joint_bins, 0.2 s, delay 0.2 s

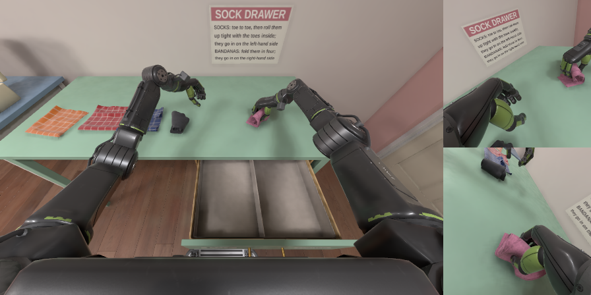R joints 74 17 -63 22 100 -62 -63, 686 -193 211, 3 4 -100, 56 83 5, 11, tips 15 37 123, 20 63 125, 4 63 125, -13 60 122, -28 59 109. L joints 60 14 -27 62 53 -67 0, 684 96 319, 4 -37 -93, -92 36 -18, 29, tips 15 -25 124, 21 -69 125, 4 -69 126, -13 -70 122, -28 -71 109. Torso joints 397. Base. Head 0 52. Camera 100 0 720, 61 0 -79, 0 -100 0

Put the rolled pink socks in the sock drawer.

128 130 128 132 127 128 131 0 128 128 128 128 128 128 128 128 128 128 128 128 128 128 128 128 128 128 128 128 128 128 78 128 128 128 128 128 128 128 128 128 128 128 128 128 128 128 128 128 128 128 128 128
